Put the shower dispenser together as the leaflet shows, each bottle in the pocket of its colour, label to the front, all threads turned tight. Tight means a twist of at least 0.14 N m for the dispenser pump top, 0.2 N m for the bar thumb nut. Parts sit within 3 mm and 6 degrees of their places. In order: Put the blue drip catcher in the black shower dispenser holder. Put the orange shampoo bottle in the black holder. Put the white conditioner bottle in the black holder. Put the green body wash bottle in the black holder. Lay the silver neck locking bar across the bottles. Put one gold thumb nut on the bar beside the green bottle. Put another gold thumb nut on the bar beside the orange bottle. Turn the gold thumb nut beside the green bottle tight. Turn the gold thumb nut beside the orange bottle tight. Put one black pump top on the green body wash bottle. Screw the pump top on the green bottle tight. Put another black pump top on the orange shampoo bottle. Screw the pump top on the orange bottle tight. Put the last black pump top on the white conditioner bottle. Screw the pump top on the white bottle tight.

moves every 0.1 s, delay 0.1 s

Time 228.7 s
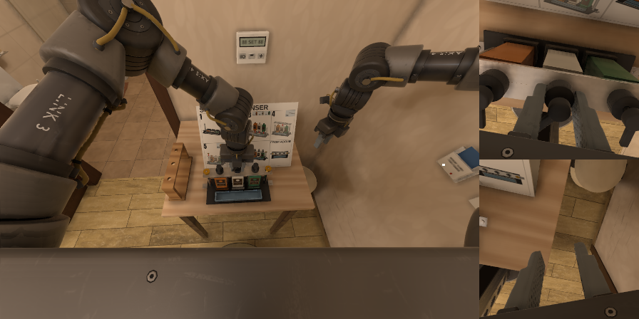C556 R575625352500600500588500548034e616532314 L495640333500600500600500494029e451526329 E500556

hold
hold
L500500501500499500540
hold
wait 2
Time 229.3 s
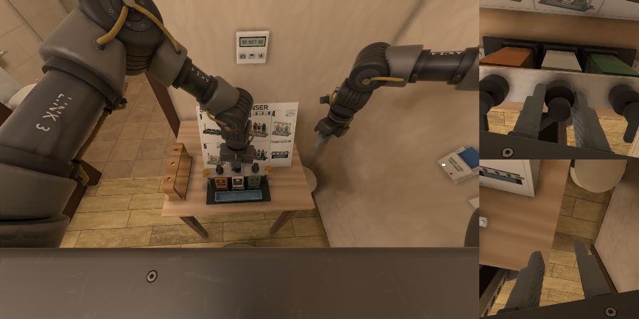C556 R575625352500600500588500548034e616532314 L495640333500600499600500490030e452526329 E500556

hold
hold
L500500499
hold
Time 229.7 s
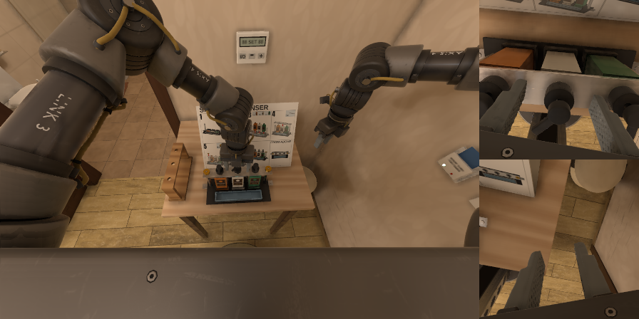C556 R575625352500600500588500548034e616532314 L495640333500600499600500491069e452526328 E500556

L500500500500488500500
L500500500500466500500
L500500500501447500500
L500500500501439500500
